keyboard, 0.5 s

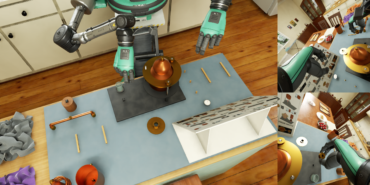R -78 696 499, 0 100 -1, -12 -1 -99, 17, tips 15 31 124, 25 63 126, 6 62 125, -10 42 56, -22 42 51. L 198 587 541, -5 99 -13, 39 14 91, 27, tips 15 -26 124, 23 -67 125, 7 -68 125, -10 -40 66, -21 -39 59. Base. Camera 929, -6 85 52, 100 7 0

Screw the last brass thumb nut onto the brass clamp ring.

R> d55 f4 w73 e12 x15
